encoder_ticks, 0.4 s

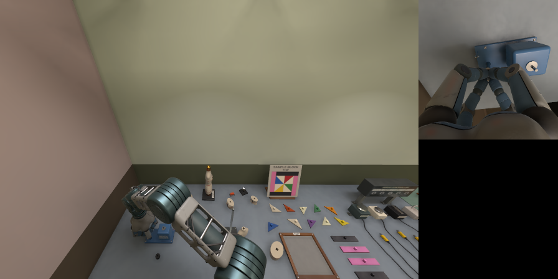R joints -42 -26 53 79 0 48 -157, 367 544 85, 0 0 -100, -72 -69 0, 8, tips 0 -12 157, 13 0 157, 0 14 157, -14 0 156. Torso joints 573. Base. Camera 29 175 868, 85 11 -51, 13 -99 0
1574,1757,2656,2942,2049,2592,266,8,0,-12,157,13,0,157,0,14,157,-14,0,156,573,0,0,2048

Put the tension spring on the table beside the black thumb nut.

1576,1752,2615,2950,2049,2625,270,0,0,-9,155,9,0,155,0,10,155,-11,0,155,573,0,0,2048
